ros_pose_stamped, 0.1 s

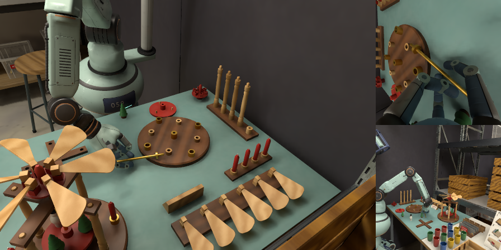R 436 -107 826, 28 58 -77, -33 -69 -64, 31, tips 0 29 103, 18 11 147, -18 10 147. Base. Camera 1016 -296 1432, -65 44 -62, 54 84 4
pose: {position: {x: 0.4360, y: -0.1073, z: 0.8265}, orientation: {x: -0.917, y: 0.207, z: -0.075, w: 0.333}}
gripper: {position: 0.0307}
thumb: {thumb_x: 0.0000, thumb_y: 0.0287, thumb_z: 0.1026}
index: {index_x: 0.0178, index_y: 0.0106, index_z: 0.1468}
middle: {middle_x: -0.0180, middle_y: 0.0101, middle_z: 0.1468}
base: {forward: 0.0000, left: 0.0000, turn_left: 0.000}

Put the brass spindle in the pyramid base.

pose: {position: {x: 0.4359, y: -0.1072, z: 0.8261}, orientation: {x: -0.917, y: 0.207, z: -0.075, w: 0.333}}
gripper: {position: 0.0291}
index: {index_x: 0.0138, index_y: 0.0081, index_z: 0.1468}
middle: {middle_x: -0.0136, middle_y: 0.0077, middle_z: 0.1468}
base: {forward: -0.0002, left: 0.0001, turn_left: 0.000}
